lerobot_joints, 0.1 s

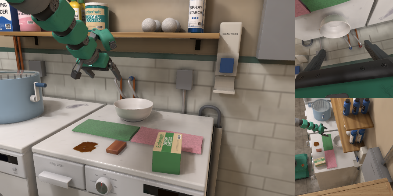R joints 6 3 5 27 -7 5 -5, 643 -68 231, 75 0 -66, 1 100 0, 110. Torso joints 217. Camera -92 -495 374, 91 31 -27, 33 -95 2
{"j1.pos": 5.5, "j2.pos": 2.7, "j3.pos": 5.2, "j4.pos": 27.3, "j5.pos": -7.4, "j6.pos": 4.8, "j7.pos": -4.8, "grip.pos": 100, "t1.pos": 216.9}

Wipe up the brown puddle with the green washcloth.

{"j1.pos": 5.4, "j2.pos": 2.6, "j3.pos": 5.3, "j4.pos": 27.1, "j5.pos": -7.6, "j6.pos": 5.1, "j7.pos": -4.6, "grip.pos": 100, "t1.pos": 192.2}
